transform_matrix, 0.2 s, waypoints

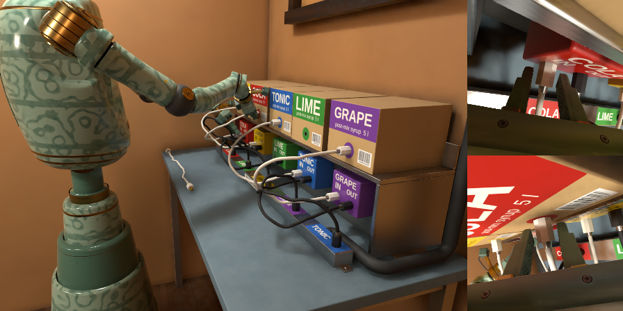R 637 99 1041, 54 58 -61, -1 -71 -70, 31. L 638 329 908, 53 -35 -77, 1 -91 42, 31. Base. Camera 152 -1134 1253, 29 91 -28, 95 -31 -1
right matrix: 0.842 -0.014 0.539 0.637 -0.386 -0.714 0.584 0.099 0.377 -0.700 -0.607 1.041; gripper: 0.031
left matrix: 0.851 0.007 0.526 0.638 0.225 -0.908 -0.352 0.329 0.475 0.418 -0.774 0.908; gripper: 0.031
base: 0.000 0.000 0.000

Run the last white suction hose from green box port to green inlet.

right matrix: 0.839 -0.020 0.544 0.631 -0.393 -0.714 0.579 0.090 0.377 -0.699 -0.607 1.051
left matrix: 0.848 0.014 0.531 0.615 0.229 -0.912 -0.341 0.333 0.479 0.411 -0.776 0.917
